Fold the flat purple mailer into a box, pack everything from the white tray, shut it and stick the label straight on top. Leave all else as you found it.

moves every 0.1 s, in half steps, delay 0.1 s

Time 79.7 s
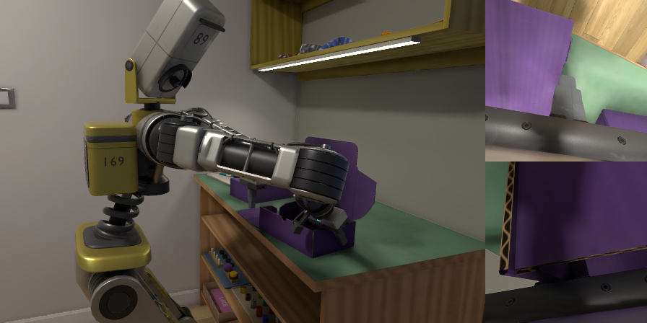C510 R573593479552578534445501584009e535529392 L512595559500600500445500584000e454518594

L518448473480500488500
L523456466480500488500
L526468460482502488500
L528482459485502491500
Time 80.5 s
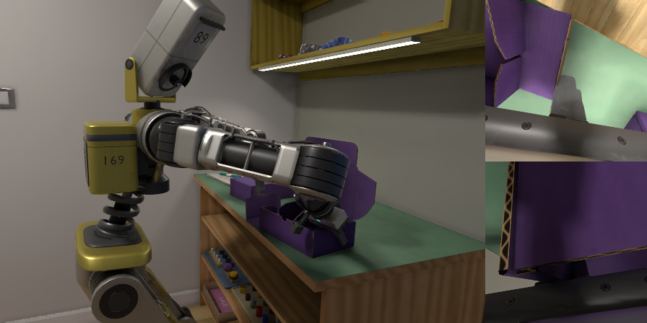C510 R573593479552578534445501584009e536528393 L520585545513597480447523582000e453517595

L509510487493500497500
L514476480482500488520e482496509
L517466475478500486500e480498510
L522470470478500486523
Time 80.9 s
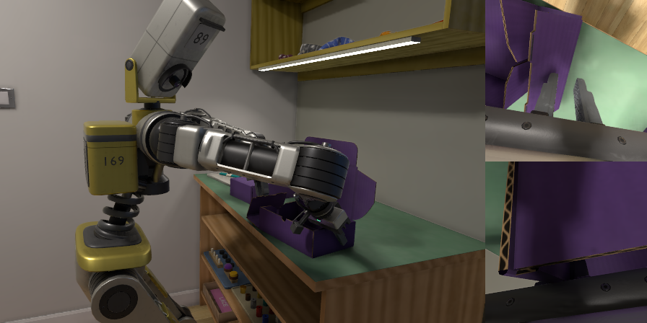C510 R573593479552578534445501584009e536528393 L522585542518594472448533579023e453519595

L528480461478500486500
L531490455480500488518
L534498450489500494500
L534506450496500497500
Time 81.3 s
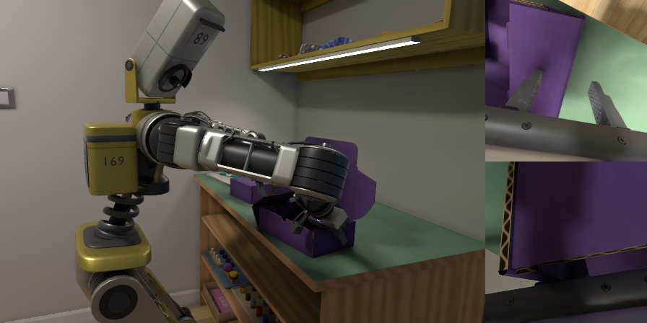C510 R573593479552578534445501584009e536528393 L528580533527587459452549573064e453522595

R500516502 L532512453
L528514461502500500500e542496473
L527512468514496503500e547478468
L525510476528494501493e553470459
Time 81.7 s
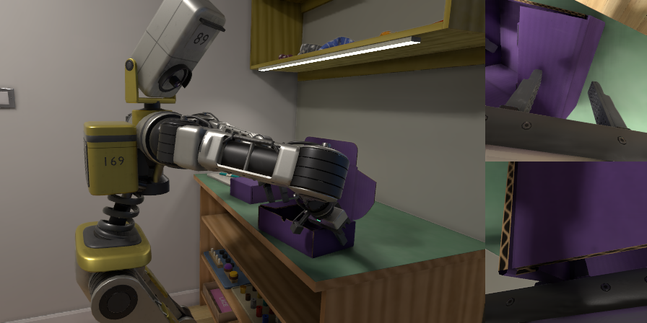C510 R573593479552578534445501584009e536528393 L534582523528587460452549573064e462523590

L518516489537492499500e552466455
L511522504543490498495
L510522510545492497500
L512522511548492495494
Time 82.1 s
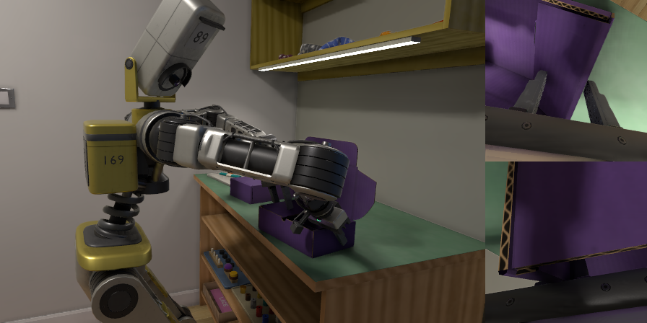C510 R573593479552578534445501584009e536527393 L538585522530595488448526581052e473515580

L512520512548494493500
L512520512549498489494
L511518518547500487495
L509516518542500484500
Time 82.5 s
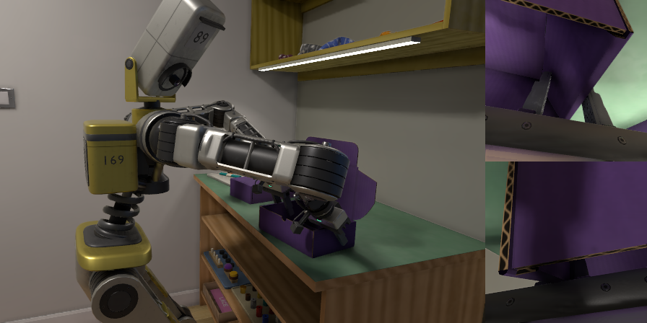C510 R573593479553578533446501584009e536528393 L540589524536590524446499584040e482511567

L506516522534502482496e520498461
L504514519526502483485e514498470
L501506515514502489500e507502485
L499508506505500497490
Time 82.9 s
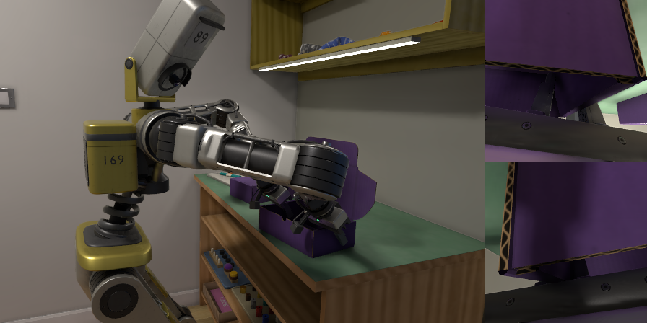C510 R573593479553578533446501584009e536528393 L541590528548577543446487583028e487510559

L498508510502498500490
L497510507500498502490
L497510507500498502491
L499510504502498502494
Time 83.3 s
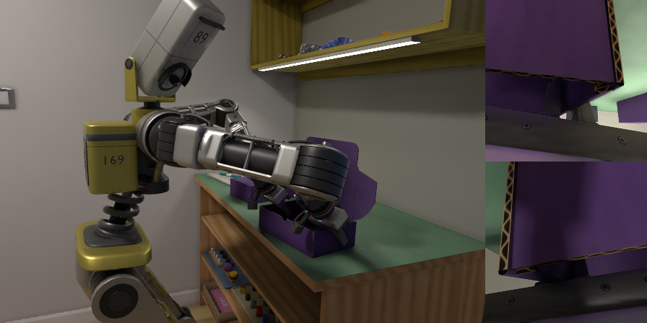C510 R573593479553578533446501584009e536527393 L540590529551576541447490584012e486509560

L502510502498496500500
L502510502491496496500
L502512502493496497500
L502514502496496499504
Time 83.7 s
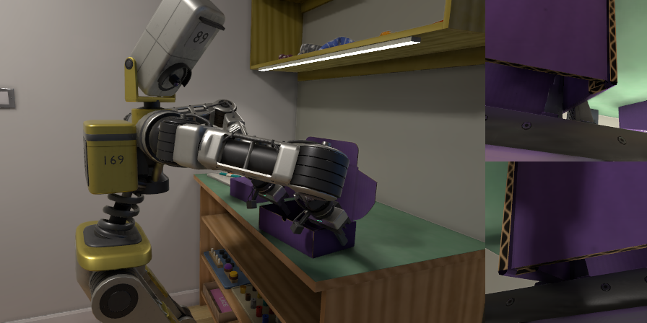C510 R573593479553578533446501584009e536527393 L540590529554576536447498585008e484510564

L502516502498498502500
L504512503
L500506500500498500500
L500506500500498500494
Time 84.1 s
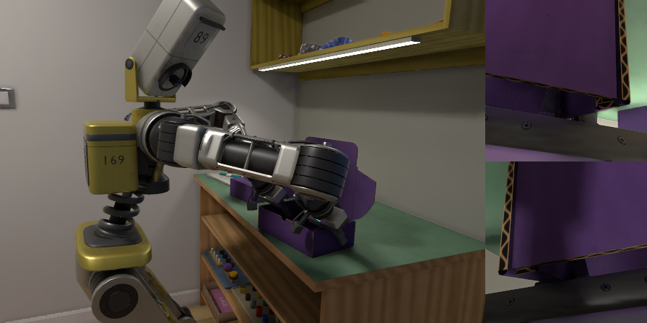C510 R573593479552578534445501584009e536528393 L540592529554576535446500584013e484511565

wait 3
L502506498500500502497
hold
hold
L500516498
L500522498
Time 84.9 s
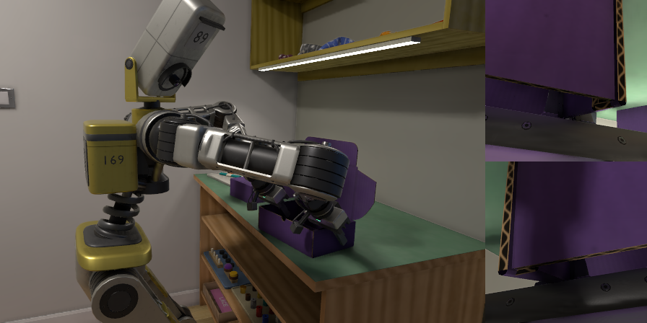C510 R573593479552578534445501584009e536528393 L540592529554576536445500584008e484511565

L500524498
L500524498500500500504
hold
L502522500500500500500
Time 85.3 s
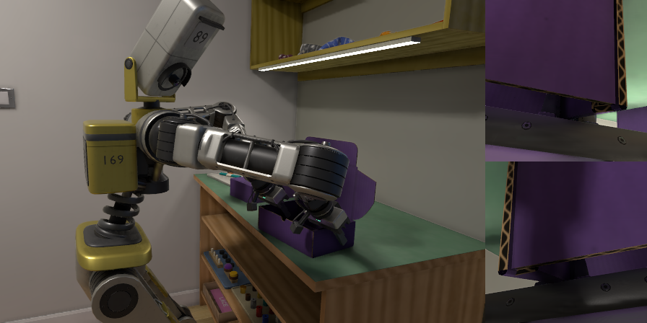C510 R573593479552578534445501584009e536528393 L540593529554577535446500584012e484512565

L502520500
L504522503502500498505
L501526504508500502500e512510480
L501528506515500507500
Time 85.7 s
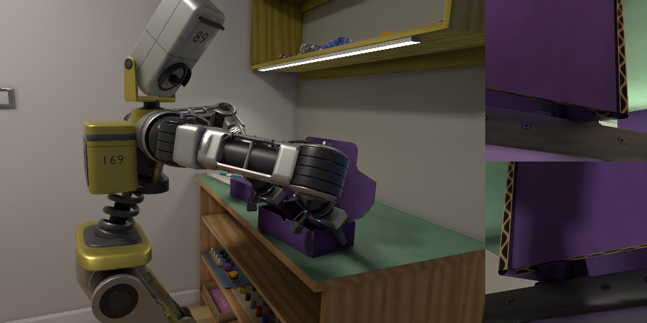C510 R573593479552578534445501584009e536528393 L540593529553578534446500584017e484513565

L498530508517500507500
L500530508515498505500
L503530507512498500500
hold
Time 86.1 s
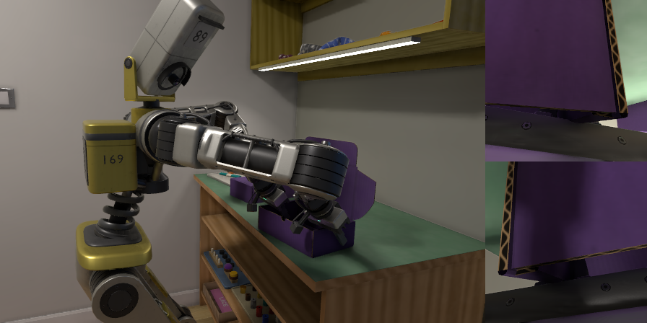C510 R573593479552578534445501584009e536527393 L539594530548578540447490584018e486511562

hold
L506514501502498492500
L508498500494498489500
L508486500492498486500
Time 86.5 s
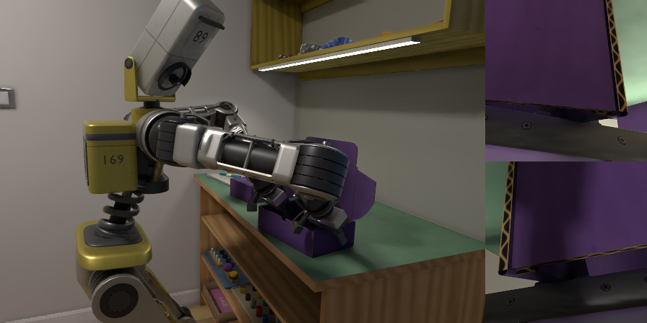C510 R573593479552578534445501584009e536527393 L539594529549578538447493584017e486511562

L508476500494498487500
R500510500 L504482499495498493500
R500506498 L502494500498498498490
R502502498
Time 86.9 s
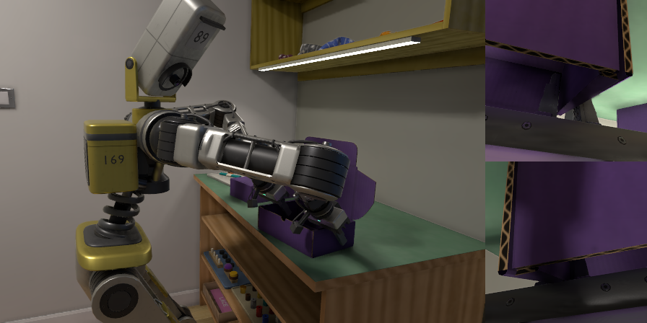C510 R573593479552578534445500584009e536527393 L540590529553577535445500584017e484510565

R502500500 L500500500
R497498507503502494500 L500500510500504500500e495492505
R492500519503506496500 L502500523500506500497e489490514
R483500533503510496500 L504502544500510500505e477490532
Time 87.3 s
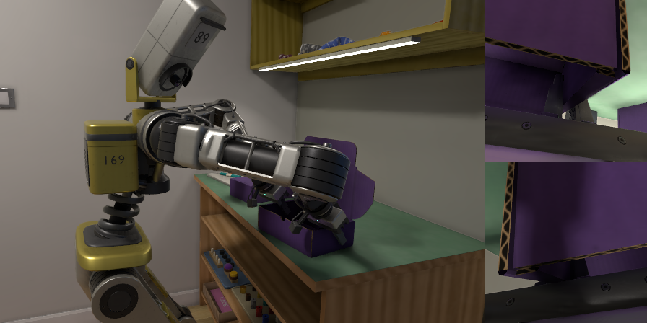C510 R572593480553578533447500585009e536528393 L540590531555576534447500585009e483509566

R477500542503516496500 L505502558500516500500
R469500555503518496500 L505502570500518502500
R465502563502522498500 L507502579500520502500e440508570
R462502568502522498500 L508502585500522502500e434516569
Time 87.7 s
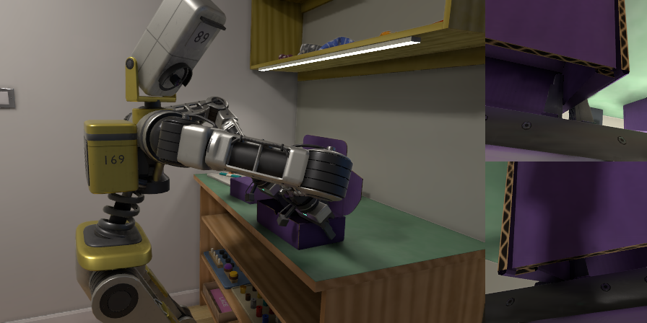C510 R567593490557578526458500591009e540531404 L542590545559576527458500591009e475507576

R460500572501524496500 L508502587500524500500e431520562
R460500572501524496500 L508502583500524500500e432520554
R462500568503522496500 L507502579500522502500e441520541
R466500559503518496500 L507502567500518502500e454512528
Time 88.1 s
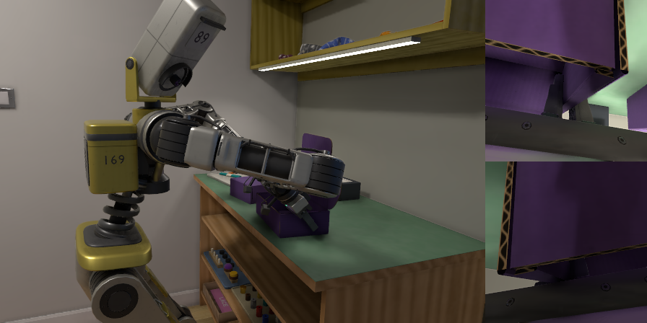C510 R557593505561578515476500597009e544536427 L543590564563576515477500597009e460511590

R472502552501516496500 L505502556500516502500e468512518
R480502539501510496500 L504502542500510502500e477506512
R487500524501506496500 L503502527500506500500
R494502511
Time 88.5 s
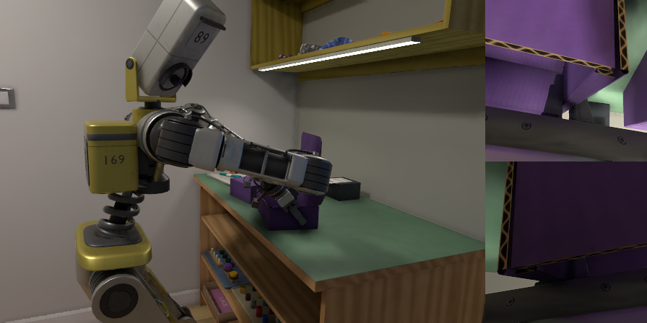C510 R552593515563578508488500599009e542539443 L544590575564576508488500599009e451513595

L501502504
hold
R500502500
R500502500501498496517 L502502500500500502517
hold
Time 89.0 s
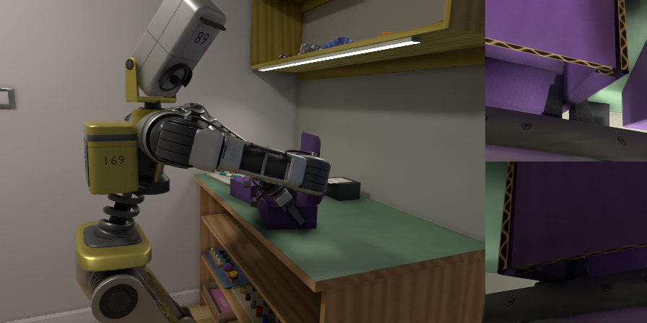C510 R551593516563578507489500599009e542539445 L544590576564576507488500599009e450513596

hold
R500504498500500498500 L500500500
R500500498 L500496500
R500482498 L496478499e487494506
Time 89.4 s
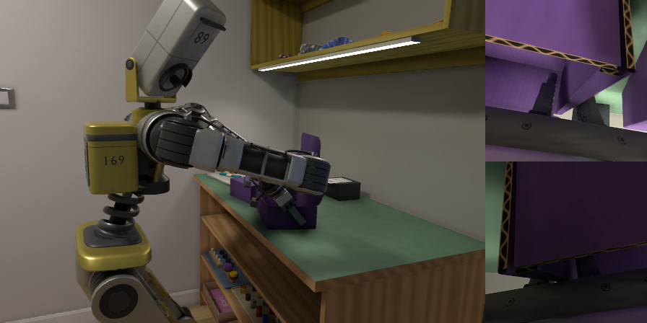C510 R551593516563577508488500599026e542539445 L544590576564577507488500599026e451513595

R498458498498500500500 L488454500499500506500e478484508
R477430493498500510500 L461430501499498518500
R456412485498498520500e511442494 L431418497497494528500
R457406467498494522500e516426472 L408424480494484529500
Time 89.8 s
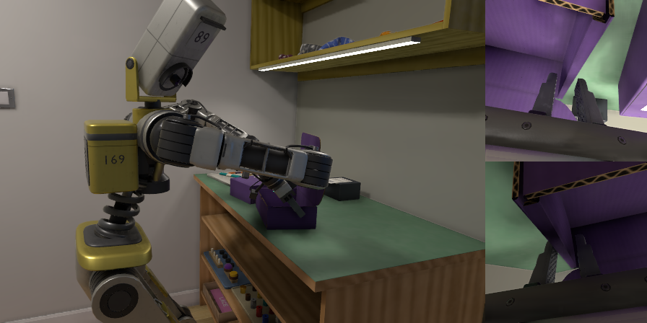C510 R549584516561579507488500599026e543535445 L540580576559580507488500599026e446508597

R471406452496490520500e516418450 L399438464493474527500
R494410436498484512500e509428424 L397450455493466523500
R513414425499478504500 L399458454494462519500
R522418421498476502500 L418468462497468516500e481468494
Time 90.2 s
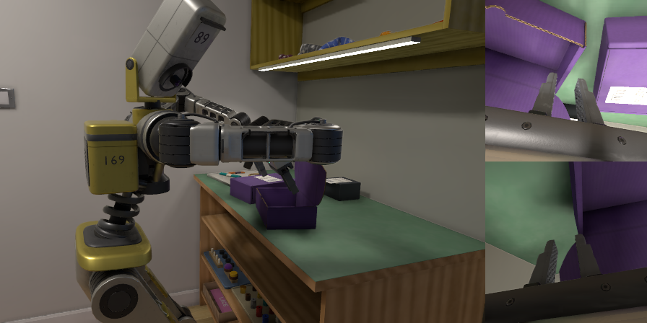C510 R543563506549586510480500598026e546519434 L519565569541591512470501595026e436498597

R524418421498476502500 L444480475498478512500e491476494
R523420423500476500500 L472492486499488506500e497488495
R520424427500478500500
R515440442500484500500 L498500500
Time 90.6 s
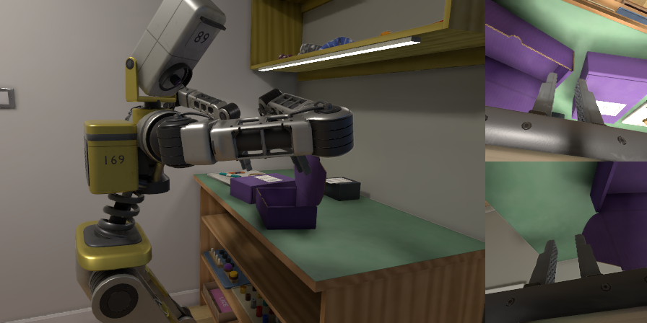C510 R548545488546587519462500593026e542511410 L506560563531594516454500589026e433493596

R512460461500490500500
R506480481498494500500
hold
hold
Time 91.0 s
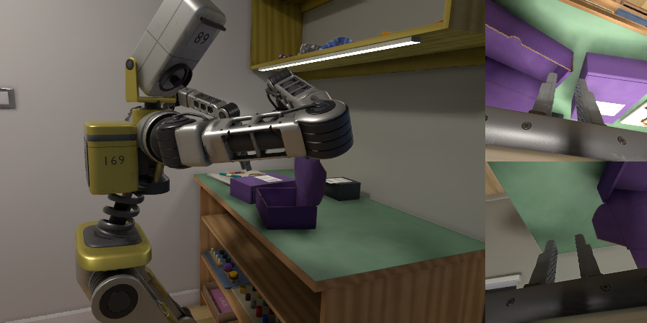C510 R550535479544587523453500588026e538510398 L506560563531594516454500589026e432493596

hold
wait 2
L498500498
hold
L500498500
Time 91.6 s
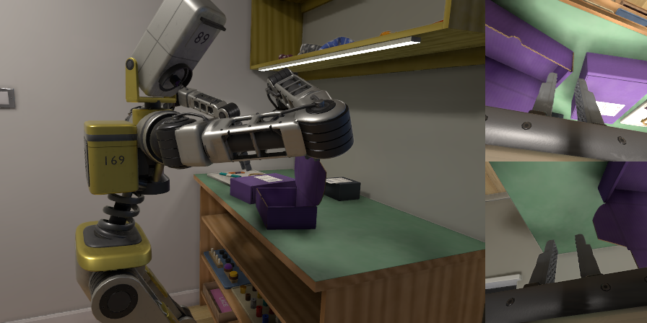C510 R550535479544587523453500589026e538509399 L506560563531594516454500589026e433493596

hold
hold
hold
B500500504
B500500511
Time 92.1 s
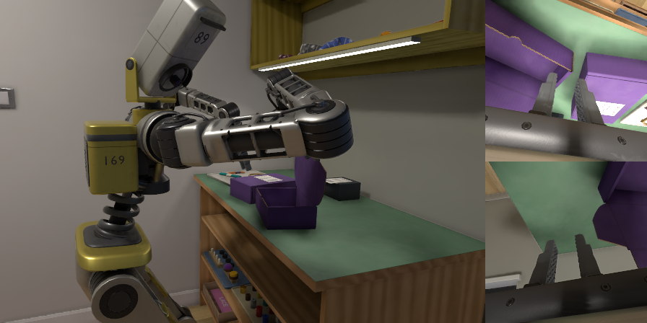C510 R550535479544587523453500589026e538509399 L506560563531594516454500589026e432493596

B500500519
B500500527
B500500534
R500500502 B500500541
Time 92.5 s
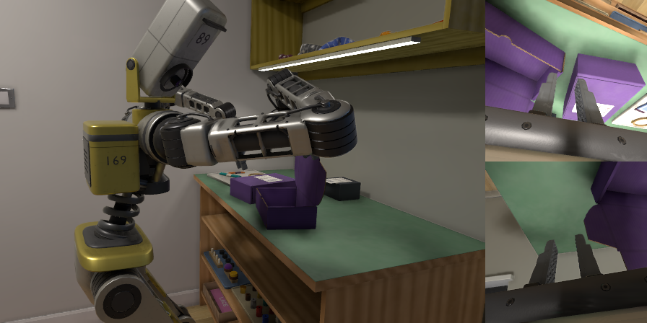C510 R550535485543587525449500586026e542509404 L501560567530594518449500586026e426493596

L498500502 B500500548
B500500554
B500500559
B500500564
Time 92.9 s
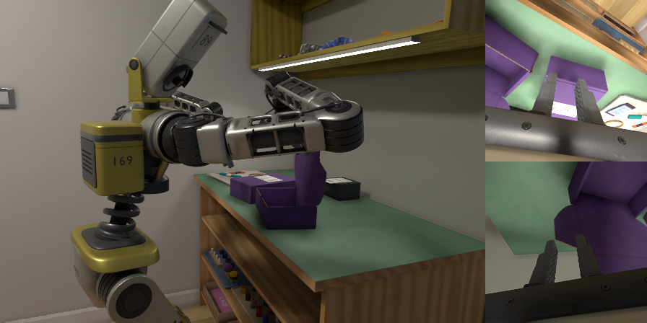C510 R547535502539587531437500577026e551509421 L486560576527594522437500578026e408493593

B500500569
L500500500498498500500 B500500573
R500500502 B500500576
B500500579
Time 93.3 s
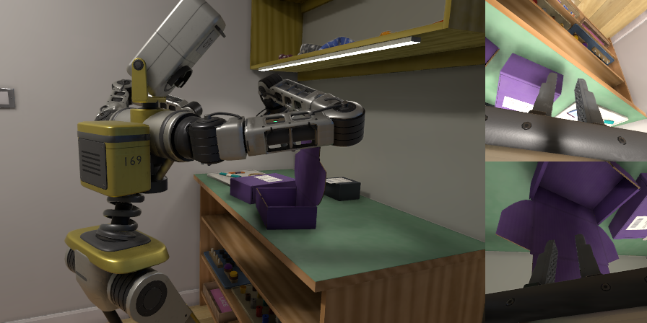C510 R538535525531587539422500562026e559509447 L464560584522594527422500562026e383493585

B500500580
L498500500 B500500581
B500500581
B500500580
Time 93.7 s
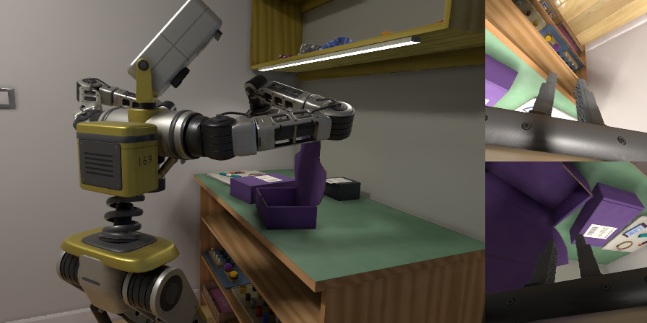C510 R522535549521587545409500541026e562509479 L435560588515594531409501541026e356493569

B500500578
L500500500500500502500 B500500576
B500500574
L502500500 B500500570
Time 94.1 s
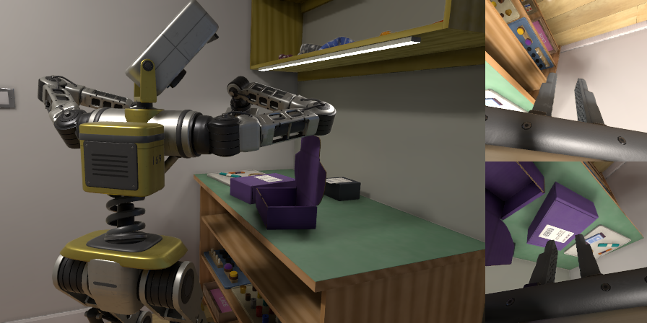C510 R501535568509587549402500518026e556509510 L407560585506594534402500518026e336493547

B500500566
R500500498 B500500561
B500500555
B500500549
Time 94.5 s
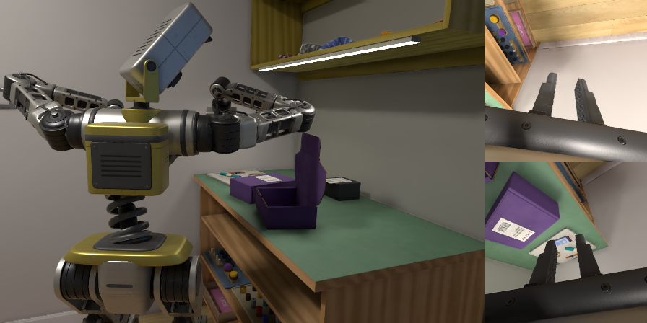C510 R479535580499587550400500497026e546509534 L385560577499594534400500497026e323493525

R502500500 B500500543
B500500536
L502500500 B500500528
B500500520
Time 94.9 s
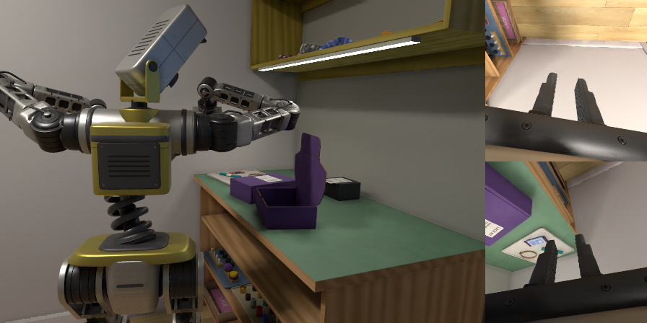C510 R465535585492587549401500483026e537509548 L371560569494594534401500483026e317493509

B500500513
R502500498
hold
L502500500
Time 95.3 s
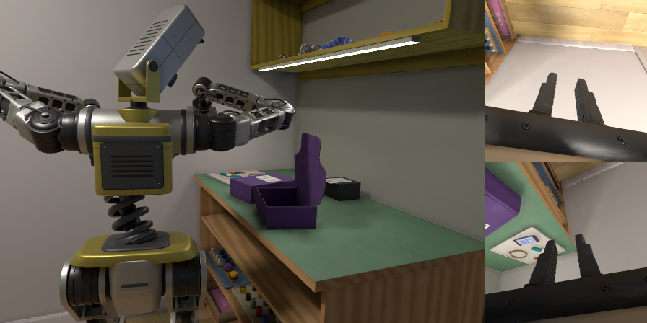C510 R460535586490587549402500479026e534509553 L367560566493594533402500479026e315493504

hold
hold
hold
B506500501
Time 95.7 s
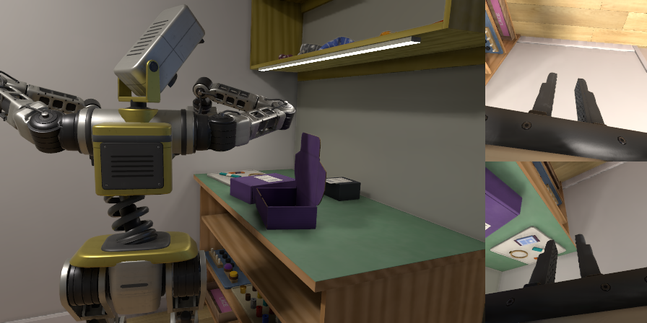C510 R460535586490587549402500479026e534510553 L367560566493594533402500479026e316493505

B517500503
B529500505
B540500506
B550500508
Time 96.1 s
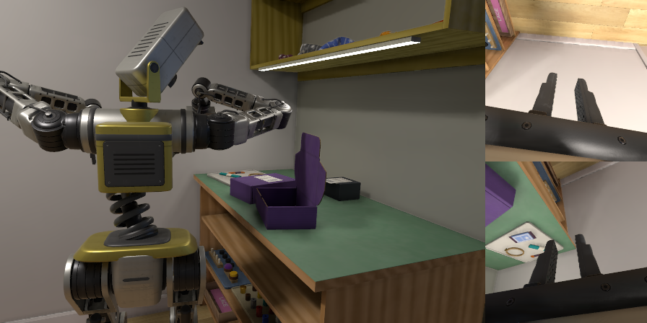C510 R457535595489587549402500478026e532509560 L365560574492594533402500478026e314493511

B557501509
B561501510
B562501510
B560500510
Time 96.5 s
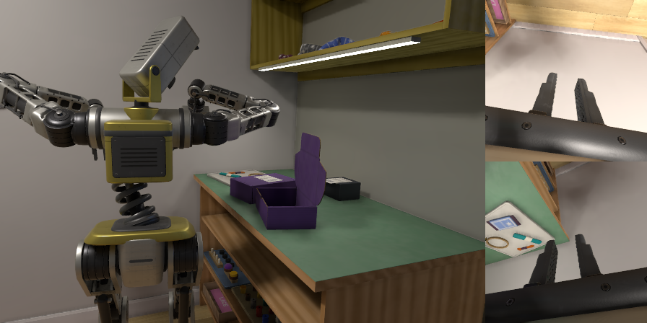C510 R448535621488587549403500475026e524510586 L356560597491594533403500475026e308493531

B556500509
B550500508
B542501507
B532500505
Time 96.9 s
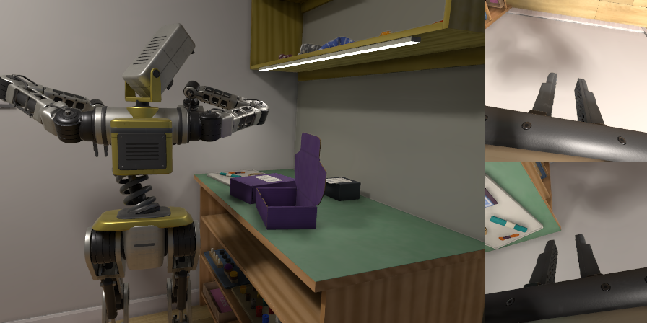C510 R439535645487587548404500473026e516509614 L347560619491594533404500473026e301493552

B520500503
hold
B500500497
B499500492
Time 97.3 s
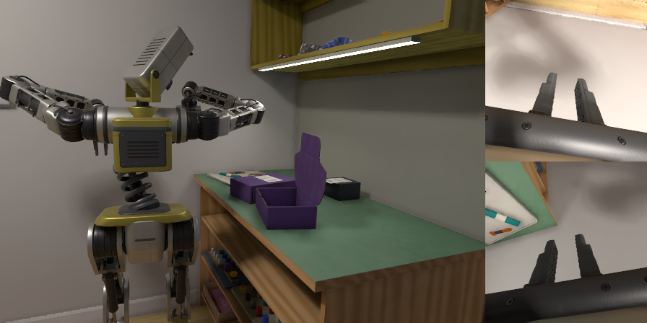C510 R436535652486587548404500472026e512510624 L345560626490594532404500472026e298493561

B500500486
B500500480
B500500474
R502500498 L502500500 B501500468
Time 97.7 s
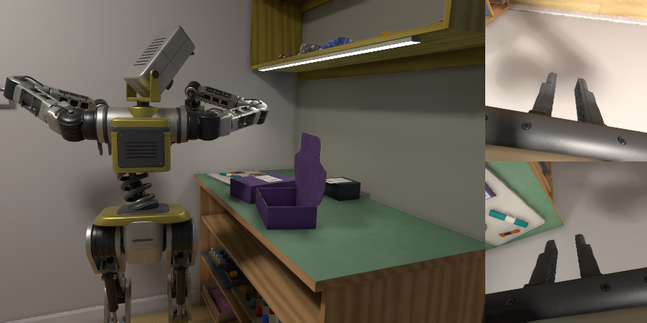C510 R442535650489587549403500477026e516510620 L349560629492594533403500477026e299493565

B501500463
B500500458
B500500453
B500500448
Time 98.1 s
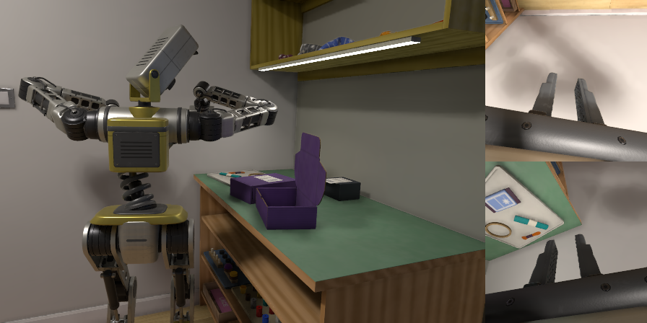C510 R455535647495587550401500489026e524510608 L361560637496594534401500489026e303493579

B500500443
R502500500 B500500439
B500500435
L502500500 B500500432
